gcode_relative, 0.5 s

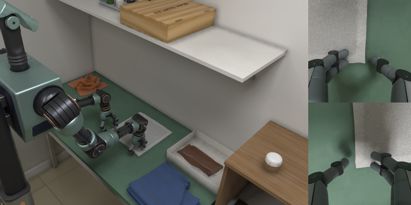R 536 -126 33, 6 13 -99, 100 -1 6, 42, tips 0 -30 145, 12 29 146, -12 29 146. L 538 125 33, 6 -13 -99, -100 0 -6, 43, tips 0 31 145, 12 -29 146, -12 -30 146. Base. Camera -298 -1027 1243, 59 56 -58, 71 -71 4

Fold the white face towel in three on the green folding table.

T1 G91 G1 X0.7 Y0.0 Z-8.5 A-0.4 B-0.1 C0.1 S42.3
T2 G91 G1 X-0.3 Y-0.9 Z-8.8 A0.8 B0.1 C0.5 S42.8
